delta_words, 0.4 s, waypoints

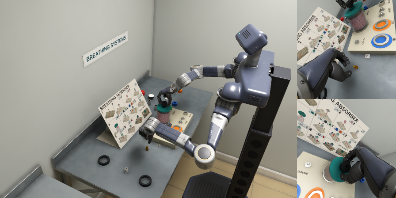R 132 910 1309, 0 100 -1, -81 0 59, 43, tips 14 17 124, 25 73 126, 7 75 126, -9 40 59, -22 41 53. L 31 1000 1053, 0 100 0, 24 0 -97, 20, tips 15 -30 124, 24 -64 125, 6 -64 125, -10 -40 66, -21 -39 59. Base. Camera 1928, 2 56 83, 100 -3 0

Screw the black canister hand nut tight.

R away 2 ccw 4 open 5t500498500i499505499m500503499r499500505l501499505 L away 1 close 1t500500500i500500500m500500500r500500500l500500501 B500500500
